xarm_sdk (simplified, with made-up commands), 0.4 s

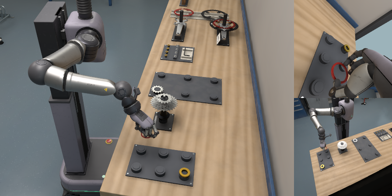R 334 -496 96, 0 0 -100, 82 -58 0, 23, tips 13 15 90, 13 64 91, 5 37 56, -8 34 50. Base. Camera 342 -1313 916, -1 79 -62, 100 1 0
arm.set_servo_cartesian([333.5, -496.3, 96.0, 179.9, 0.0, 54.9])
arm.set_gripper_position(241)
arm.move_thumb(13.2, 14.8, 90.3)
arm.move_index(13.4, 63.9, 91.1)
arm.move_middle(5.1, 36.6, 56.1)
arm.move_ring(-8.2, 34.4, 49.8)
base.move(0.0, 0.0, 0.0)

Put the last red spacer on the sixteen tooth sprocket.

arm.set_servo_cartesian([386.2, -365.9, 161.9, 180.1, 0.2, 73.3])
arm.set_gripper_position(84)
arm.move_thumb(13.1, 17.2, 89.5)
arm.move_index(13.7, 60.5, 90.3)
arm.move_middle(5.0, 36.5, 56.6)
arm.move_ring(-8.2, 34.5, 49.8)
base.move(-0.2, -0.1, 0.0)
